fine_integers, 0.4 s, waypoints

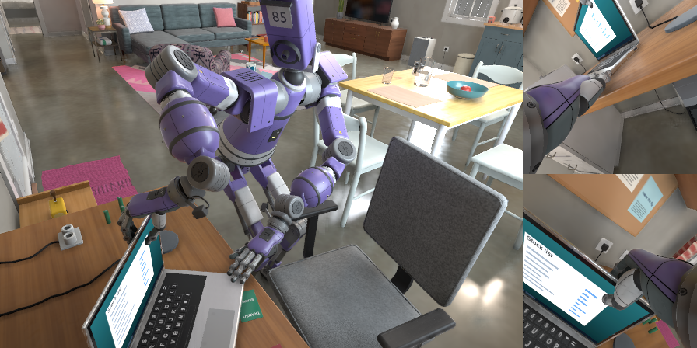R 285 -663 955, -18 -24 -95, -59 -75 30, 19, tips 13 31 124, 21 65 126, 4 65 125, -13 65 122. L 355 -393 716, 8 -35 -93, -18 92 -36, 30, tips 55 -104 75, 27 -143 97, 4 -154 102, -18 -144 98. Camera 865 -850 1472, -62 59 -52, 68 74 3
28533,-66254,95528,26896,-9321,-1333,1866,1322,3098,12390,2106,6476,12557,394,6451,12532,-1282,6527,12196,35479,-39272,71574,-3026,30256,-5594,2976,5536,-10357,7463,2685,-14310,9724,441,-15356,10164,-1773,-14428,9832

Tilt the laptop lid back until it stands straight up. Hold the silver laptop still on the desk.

29108,-65810,96054,26780,-9309,-1391,2208,1968,3438,12099,2107,7800,12555,394,7786,12535,-1284,7562,12198,36183,-37902,69203,-3740,30636,-3850,1454,5536,-10355,7465,2295,-12469,11271,46,-12829,12161,-2194,-13229,10932
